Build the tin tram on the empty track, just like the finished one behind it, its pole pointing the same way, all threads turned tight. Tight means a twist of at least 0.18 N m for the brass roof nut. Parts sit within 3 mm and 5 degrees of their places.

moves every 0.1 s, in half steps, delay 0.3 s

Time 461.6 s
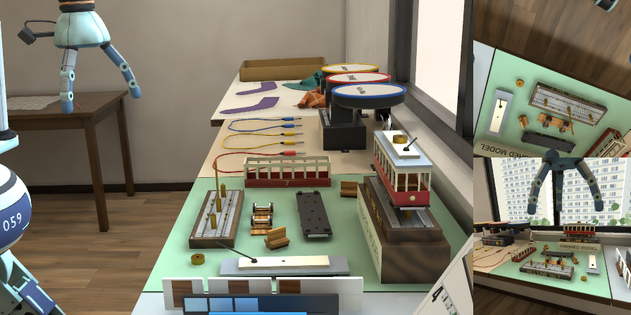C517 R432537485500600500521500598142t500418647i571541647m429541647e360441519

hold
B504502500
B515506500
B529511500
B542516500
B551520500
B554522500
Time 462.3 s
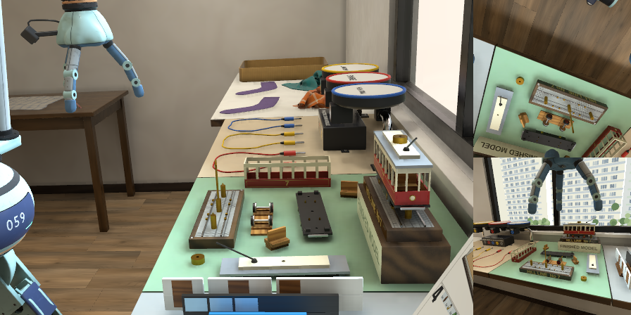C517 R435536486501600500521500598142t500418647i571541647m429541647e362441519

B551520500
B544517500
B534513500
B520508500
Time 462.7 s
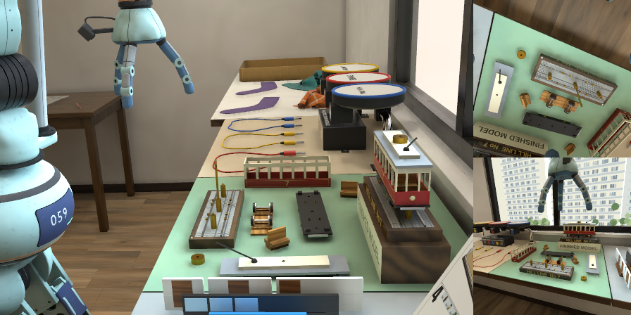C517 R459537490500600500521500598142t500418647i571541647m429541647e384441523

hold
hold
hold
hold
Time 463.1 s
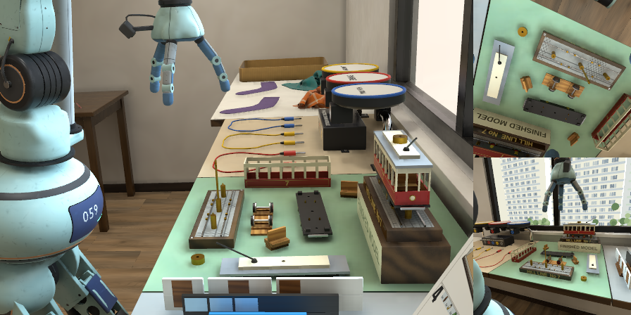C517 R473537492500600500521500598142t500418647i571541647m429541647e400441526

hold
hold
hold
R500502500500502500500t500503500i497498500m503498500
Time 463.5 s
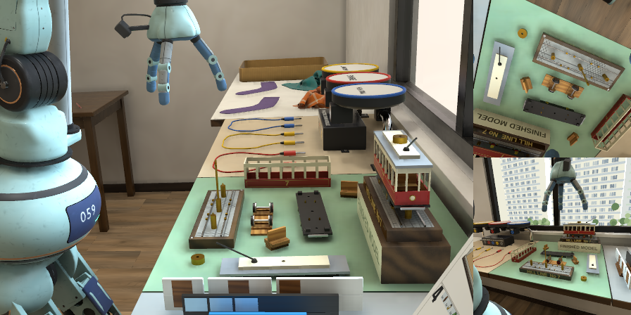C517 R472536492500600500521500598142t500418647i571541647m429541647e400441526

R504506501500504500500t500512500i490494500m510494500
R508508502498506499500i490494500m510494500
R508510502498506499500t500510499i491495499m509495499
R507512504498508501500t500507499i491495499m509495499
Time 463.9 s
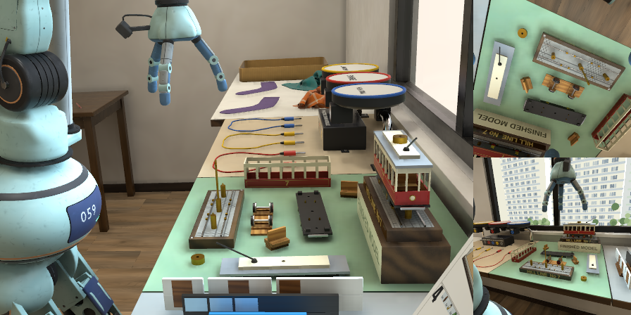C517 R472537492500600500522500598142t500420647i569540647m431540647e400441526

R510514503498510501500t500506500i490495500m510495500
R514518504498512501500t500505500i489494500m511494500
R514520504498514501500t500506500i489494500m511494500
R515522506496516501500t500507500i490494500m510494500
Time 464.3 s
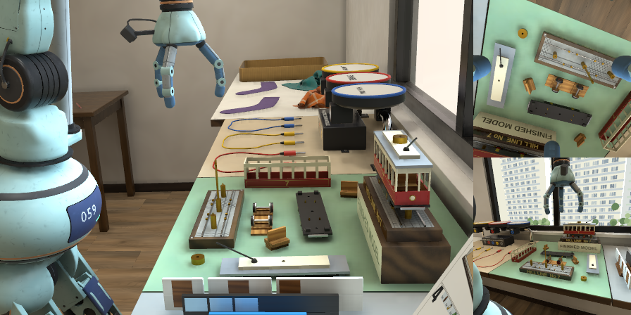C517 R474539493500600499527501596114t500434646i556532646m444532646e402441525

R517524505496518501500t500508500i490494500m510494500
R519526505496518501500t500509500i490494500m510494500
R521528506496520501500t500509500i490494500m510494500
R521532508496522501500t500509500i490494500m510494500
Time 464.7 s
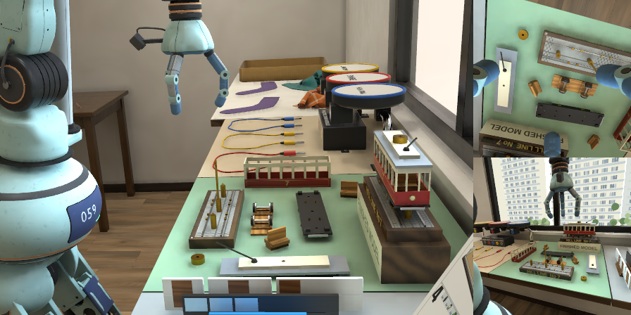C517 R477544494498600496537504593090t500441646i544525647m456525647e406442524

R523534508495524503500t500511500i490494500m510494500
R525536507495526503500t500512500i490494500m510494500
R527538507495526503500t500512500i490494500m510494500
R527538507497526503500t500512500i496497500m504497500
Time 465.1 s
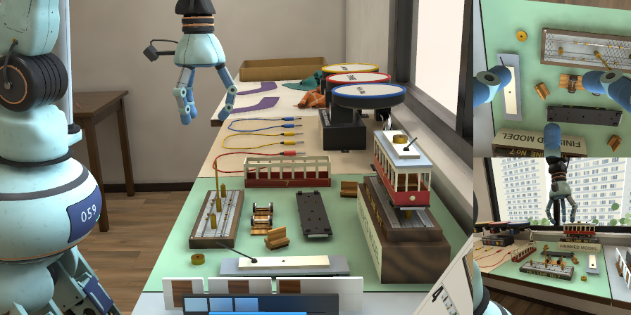C517 R481549495496600494550507587068t500451646i534519647m466519647e412444522

R527538509497528503500t500512500i495497500m505497500
R527538507495528503500t500512500
R527538507495526503500t500501500i495497499m505497499
R527538507497526505500t500504498i490495496m510495496
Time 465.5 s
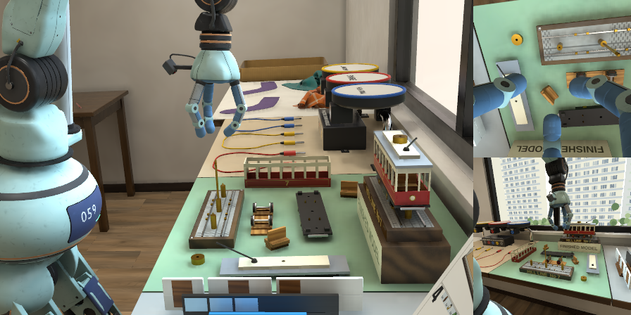C517 R487558497491599491567512573041t500467647i523513647m477513647e422447520

R527538507497528505500t500501499i498499499m502499499
R527540507497528505500t500506499i497498499m503498499
R527540509497526503500t500508498i495497498m505497498
R527538507497526503500t500508498i493496497m507496497
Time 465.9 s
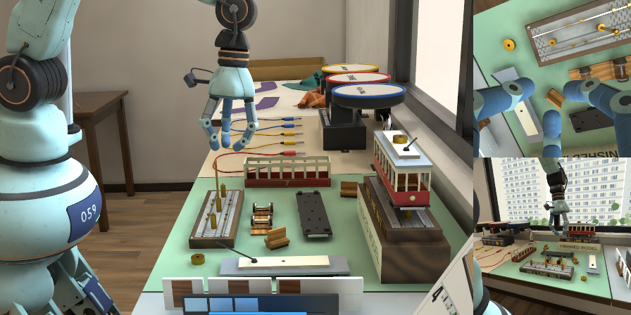C517 R493566498486599490580517557025t500474646i516509645m484509645e433452519

R525538507497526505500t500498501i503502501m497502501
R525538507498528506500i507504503m493504503
R527538507498528506500t500495503
R527538507499526504500
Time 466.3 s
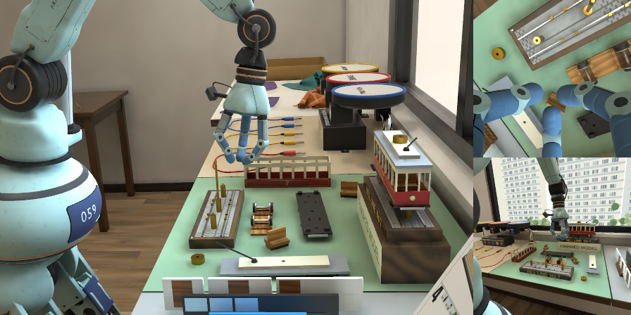C517 R498575500480598491589522539013t500483644i511506643m489506643e443459517

R525536507499524504500i502501501
R523534506499524504500
R521532506499522504500
R520528503501520504500
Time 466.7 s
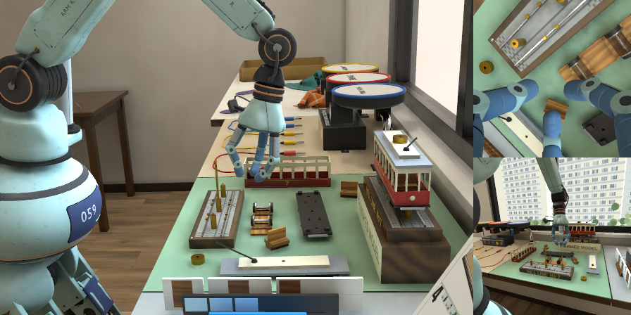C517 R504583502475597494594526520028t500477647i518511646m481511646e453467516

R517526505501518504500
R515524504499516504500
R515524504499516504500
R514522504501514502500
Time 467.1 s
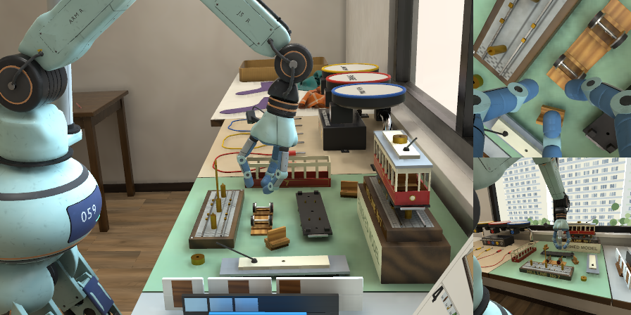C517 R508589503470595499595530505028t500477647i519511647m481511646e460475515

R510522503502510501500
R506522502500506500500
R504520499
R502516501500502500500
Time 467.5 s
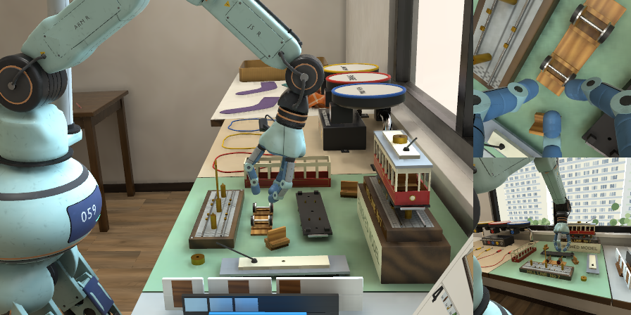C517 R511594504468595502595532495028t500477647i519511647m481511646e464481514

R500514500
R500510500
R500508500
hold
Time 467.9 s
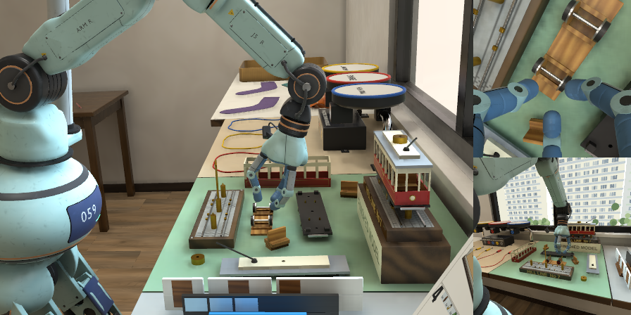C517 R512598504468595503594532492028t500477647i519511647m481511646e466485514

hold
hold
R504510501
R507522504
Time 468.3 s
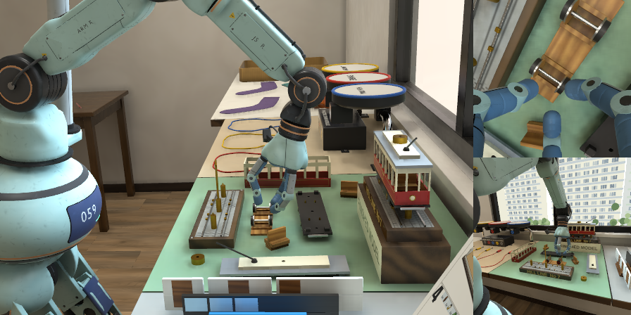C517 R512600504468595503594532492028t500477647i519511647m481511646e467486514

R505532503
R504532501
R500526500
R500520500
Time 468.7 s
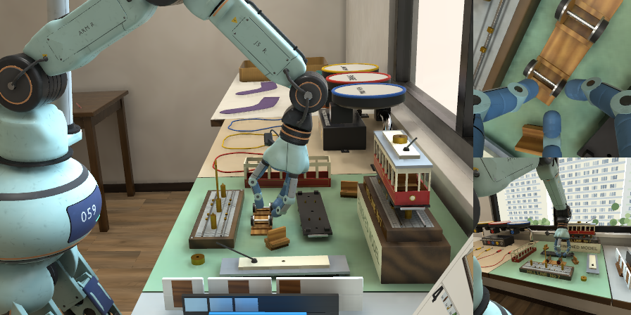C517 R513603505468595503594533492028t500477647i519511647m481511646e468487514

hold
R500504500
Rt500506499i496498500m504498500
hold
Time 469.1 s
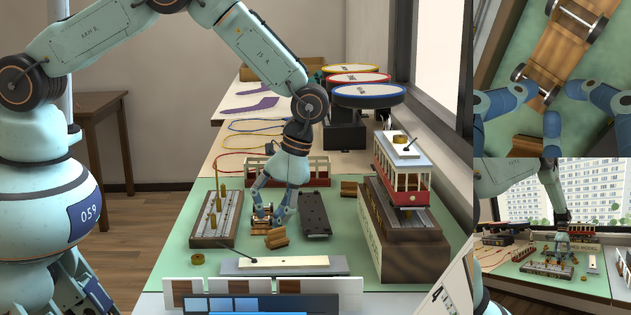C517 R513608505468595503594532492028t500477647i519511647m481511646e470491513

Rt500506500i495497500
Rt500504500i495497500m504498500
Rt500505500i495497500m504498500
Rt500506500i495497500
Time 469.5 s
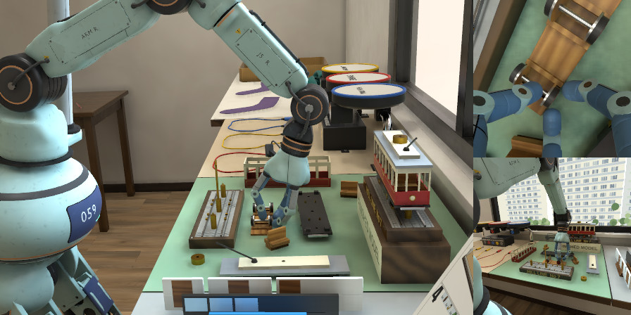C517 R513608505468595503594532492021t500482646i516509647m484509646e470491513

Ri500500499m504498500
Rt500507499m499500500
Rt500508499m499500500
Rt500504498i497497499m503498499
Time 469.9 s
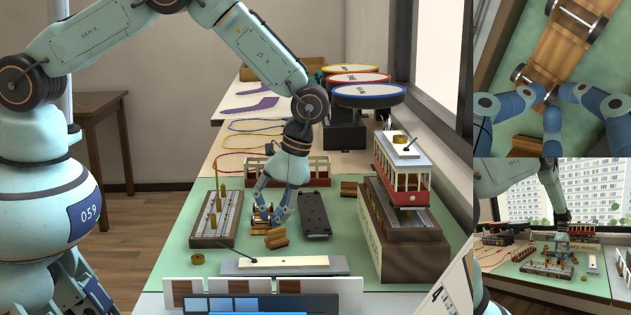C517 R513608505468595503594532492014t500485648i513508648m487508647e470491513

Rt500506497i492495497m508495496
Rt500509494i488493494m513492493
Rt500511494i488493494
Ri490494495m510493495
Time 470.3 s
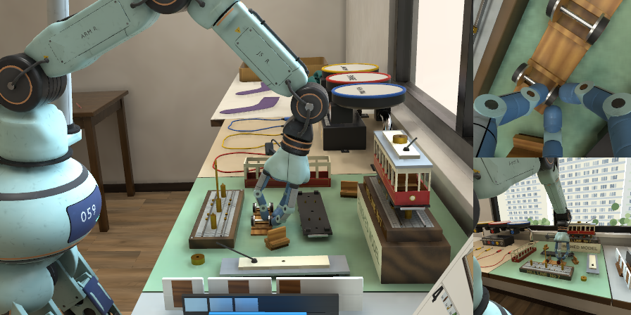C517 R513607505468595503594533492013t500487648i513508647m487508647e470491513

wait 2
R500492500
R500480500
R500468500
R498460499
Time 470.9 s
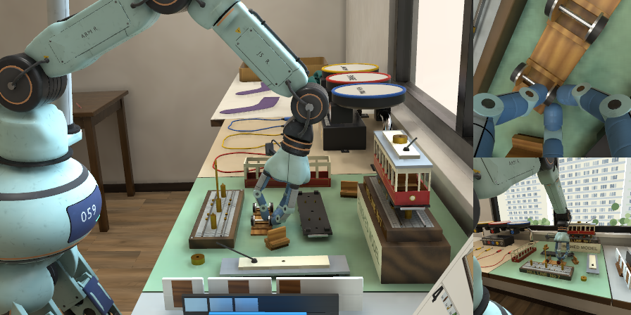C517 R513608505468595503594532492009t500487647i511507646m490507646e470491513

R496448501
R489444501
R472460505
R451480505i491493494m509492493
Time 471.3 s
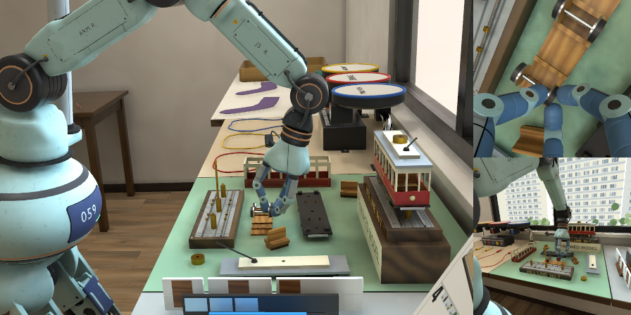C517 R513602505468595503594532492009t500487647i511507646m490507647e468487514

R430498508
R418510511
R425514511500498500500
R440512507
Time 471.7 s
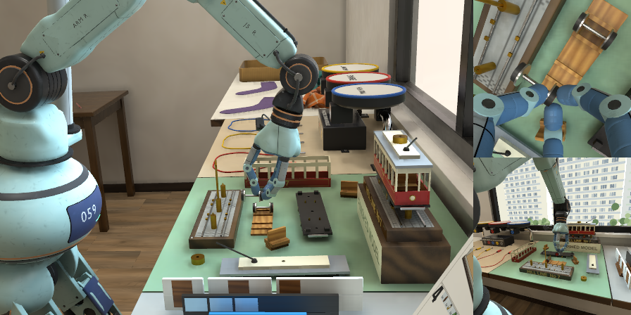C517 R507593505468595503594532492009t500487647i511507646m490507647e462478514

R464514503
R483518502
R496514501
hold
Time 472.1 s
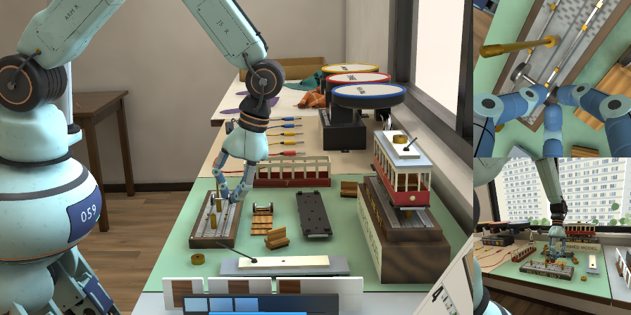C517 R491596507469595503595532493009t500487647i510507646m490507646e456471515

hold
hold
R500508500
R500516500500498500500
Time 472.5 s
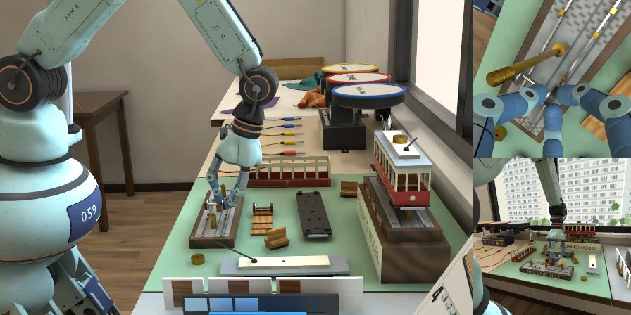C517 R489598507468595503595532493009t500487647i510507646m490507646e457471515

R500516500i492492495
R500514500
R501512498
R501510498
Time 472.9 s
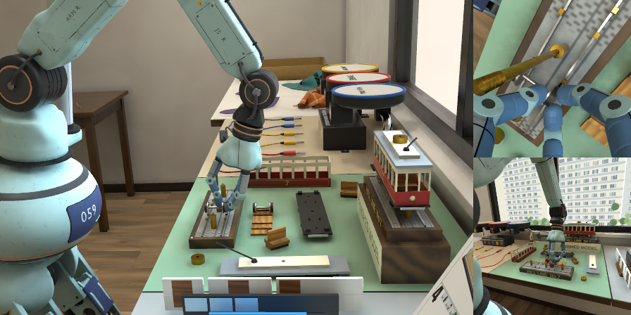C517 R489600507468595502594532493009t500487647i510507646m490507646e458473515

hold
hold
hold
Rt500505498i496496498m505496498
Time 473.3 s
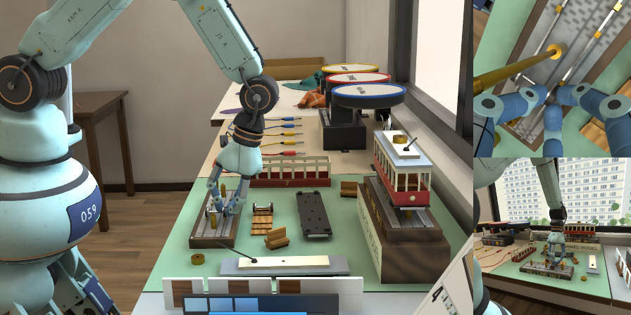C517 R489603507468595502595532493009t500487647i511507646m490507646e459474515

Rt500501500i499500500m501500500
Rt500498500i502501500m498501500
Rt500496500i504502500m496502500
Rt500490499i509504500m491504500
Ri509504500m491504500
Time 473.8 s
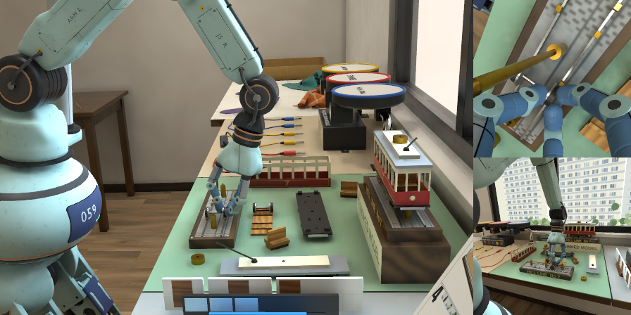C517 R489603507468595502595532493010t500487647i511507646m490507646e459474515

Rt500495499i506502500m494502500
Rt500499500
R500492500
R500476500
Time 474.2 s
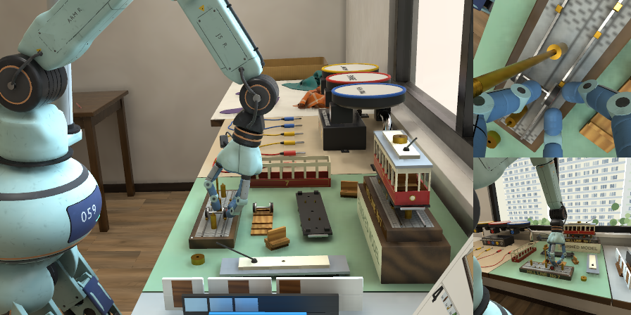C517 R489603507468595502595532493025t500478647i517511646m483511646e459474515

R500458500
R502444501
R503436503
R511434507500500500500
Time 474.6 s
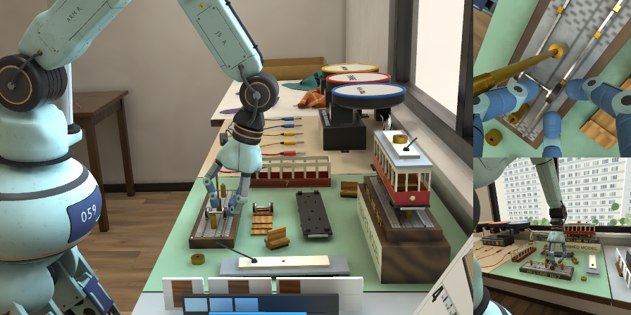C517 R489601507468595502595532493029t500477647i520511646m481511646e458473515

R527448516
R548472528
R568492539499502502500
R584502548
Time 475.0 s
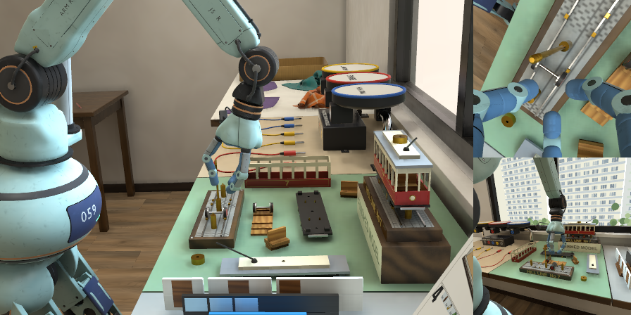C517 R490587508469595502595531493029t500477647i520511646m481511646e451466516

R584516548500502500500
R570536540
R545556527
R524568513502502501500
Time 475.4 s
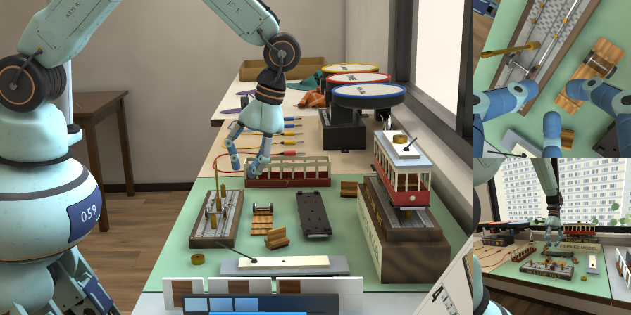C517 R504584516468595502594532493029t500477647i520511646m481511646e457471520

R509562505
R502546501501500498500
R500526500
R498512499
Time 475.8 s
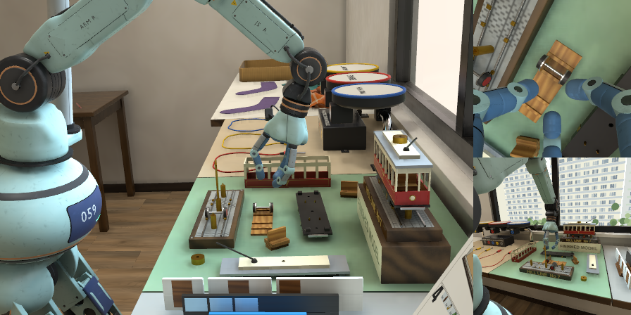C517 R515594522467594503594533492029t500477647i520511646m481511646e467483523

hold
hold
hold
R500508500
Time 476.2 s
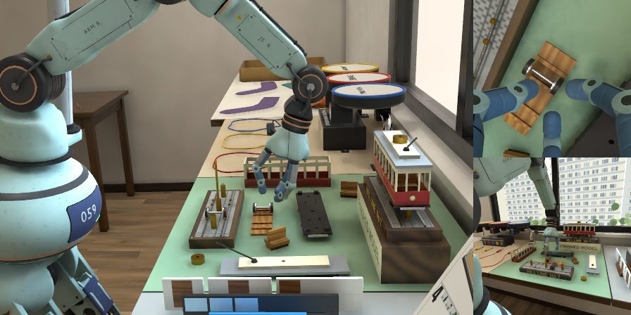C517 R515601522468595503594532492029t500477647i520511646m481511646e469487523

R500520500
R500526500
R500526500
R498522499
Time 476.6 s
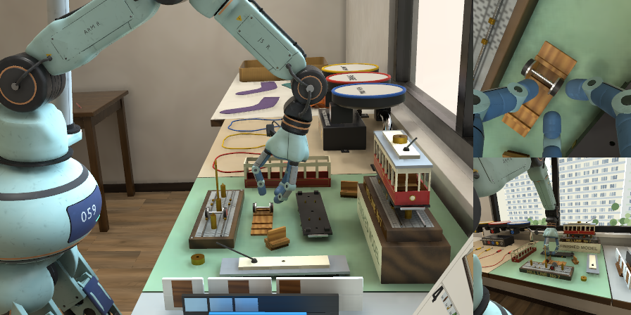C517 R515602522468595503594532492029t500477647i520511646m481511646e469487523

R500516500
R500508500
hold
Rt500505500i496498500m503498500
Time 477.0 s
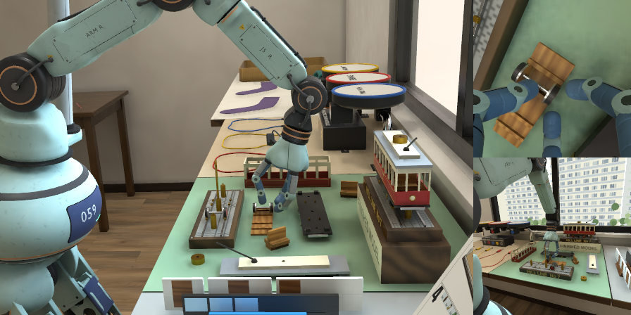C517 R515607522468595503594532492029t500477647i520511646m481511646e471490522

hold
Rt500505500i496498500m504498500
Rt500505500i496498500m504498500
Rt500505500i496498500m504498500
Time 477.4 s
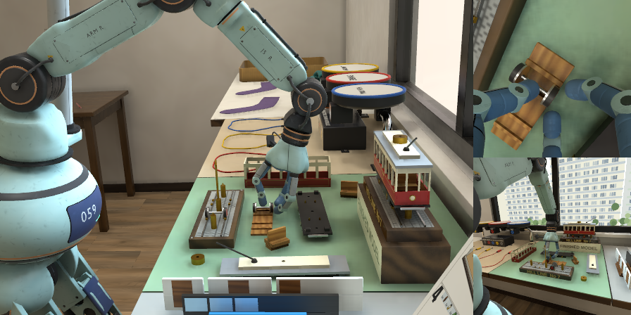C517 R515608522468595503594532492026t500479647i518511646m482510646e471491522

Rt500505500i496498500m504498500
Rt500506499i496498500m504498500
Rt500506499i496497500m504498500
Rt500503499i498499499m501499499
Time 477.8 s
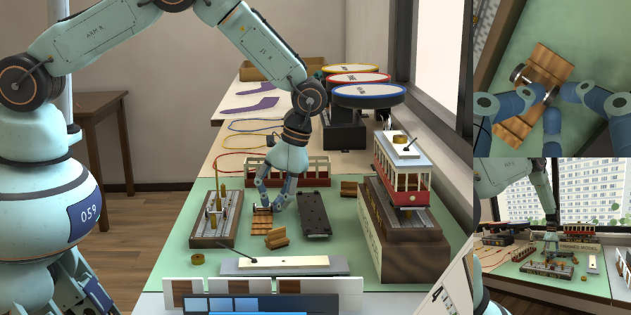C517 R515608522468595503594532492016t500485647i514508647m486508646e471491522

Rt500506497i494496497m505496497
Rt500509495i491494494m508494494
Rt500510495i491493494m509493495
Rm508494495
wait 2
R500492500
R500480500
R500466500
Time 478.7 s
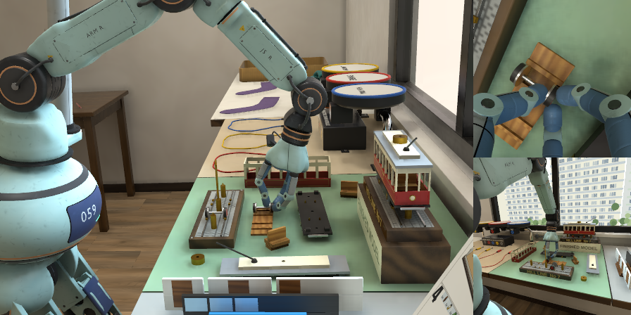C517 R515608522468595503594532492010t500487647i510507646m489507646e471491522

R500458500
R496448501
R489444501
R471460507i493492495m507493495
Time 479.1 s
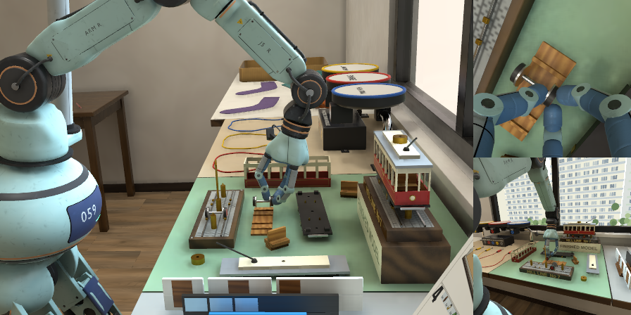C517 R515603522468595503594532492010t500487647i510507646m489507646e470488522

R451482512
R431500517
R420510520
R425512517
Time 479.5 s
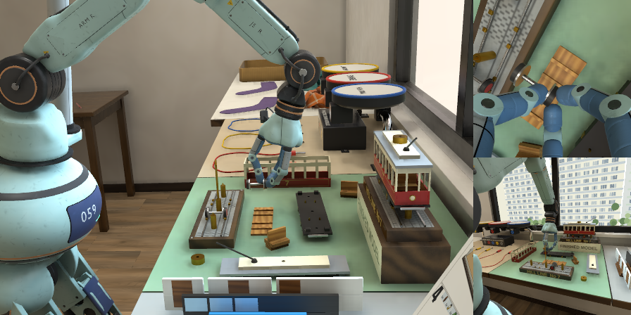C517 R510593523468595503594532492010t500487647i510507646m489507646e465480523

R439512512
R462516508
R484518504
R498512501
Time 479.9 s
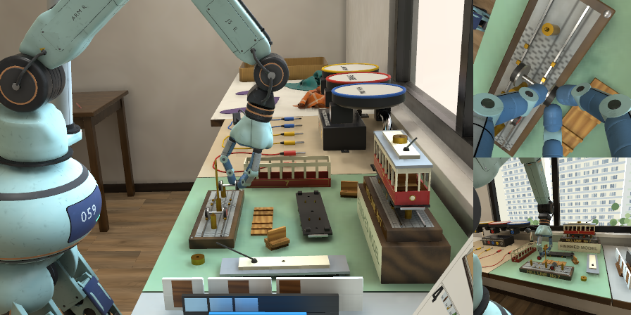C517 R495595526468595503594532492010t500487647i510507646m489507646e458472524

hold
hold
hold
R501508498
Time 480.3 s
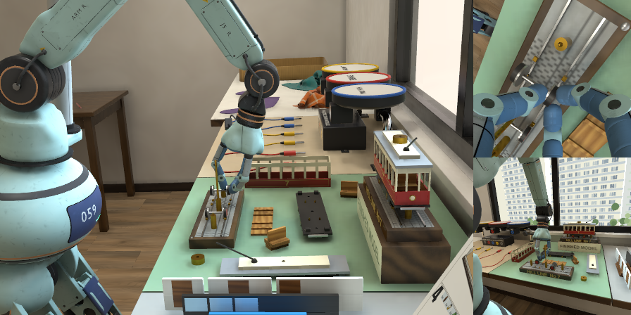C517 R491598527468595503594532492010t500487647i510507646m489507646e458471525

R499516498500502500500
R498518499t500510495i494492495m506492496
R500516500
R500512500
R500510500
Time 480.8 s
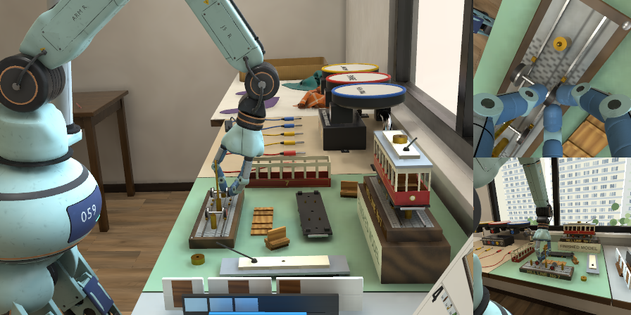C517 R491599527468595503594532492010t500487647i510507646m489507646e459472525

R500506500
hold
hold
R502502501
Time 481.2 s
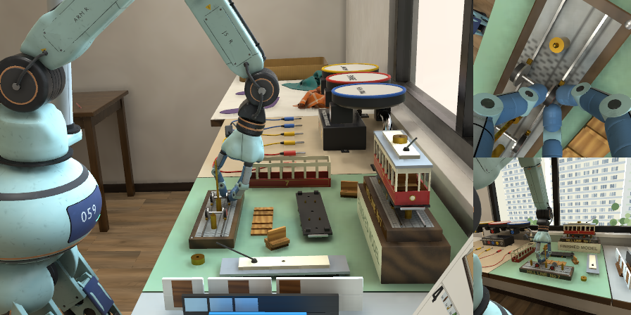C517 R491603527468595503594532491010t500487647i510507646m489507646e460474525

Rt500508497i495494497m505494497
R502502499t500503499i498498499m502498499
Rt500499500i501501500m499501500
R500502500t500497500i503502500m497502500
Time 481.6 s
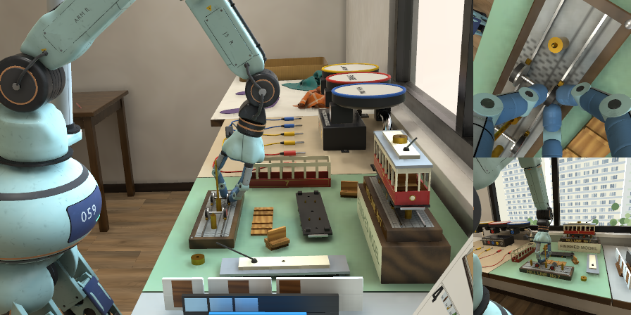C517 R491603527468595503594532491010t500487647i510507646m489506646e460474525

Rt500495499i505503500m495503500
Rt500491499i509505500m492505500
Ri507503501m494503501
Rt500496500
